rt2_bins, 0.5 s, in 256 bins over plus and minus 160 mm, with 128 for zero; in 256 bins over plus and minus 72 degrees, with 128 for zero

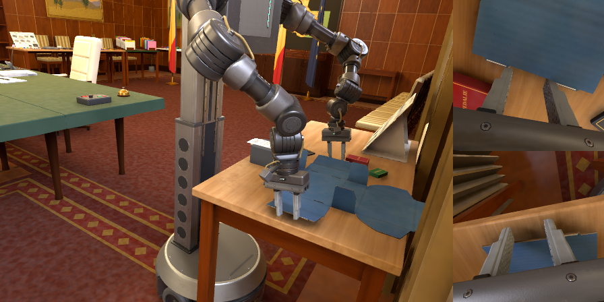R 489 -305 27, 19 0 -98, -98 -5 -19, 40. L 434 259 27, 18 3 -98, -97 -14 -19, 40. Base. Camera 781 -1012 469, -55 76 -35, 79 61 7

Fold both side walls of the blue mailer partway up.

0 127 141 153 139 101 136 163 130 115 153 122 98 119 161 128 128 128
